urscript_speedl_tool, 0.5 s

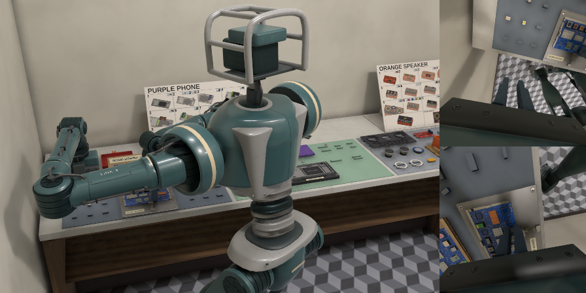R -219 924 1334, -1 100 0, 27 0 -96, 8. L -404 797 1178, 1 100 -1, 96 0 27, 18. Base. Camera 953, 0 48 88, 100 -1 0

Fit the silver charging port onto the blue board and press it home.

speedl(in_tool([0.000, 0.000, 0.018, 0.00, 0.00, 0.00]), a=5) # right
rq_move(255) # right
speedl(in_tool([0.000, 0.000, 0.000, 0.00, 0.00, 0.00]), a=5) # left
rq_move(213) # left
set_base([0.000, 0.000, 0.000])
